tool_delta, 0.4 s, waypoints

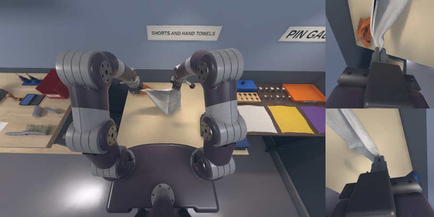R 94 564 528, 0 92 39, 32 -37 87, 4. L -164 563 495, 0 93 37, -13 37 -92, 7. Base. Head 0 58. Camera 1627, 0 85 53, 100 0 0

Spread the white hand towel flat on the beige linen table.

R483521432489502472496 L509459443514500488499 B500500500
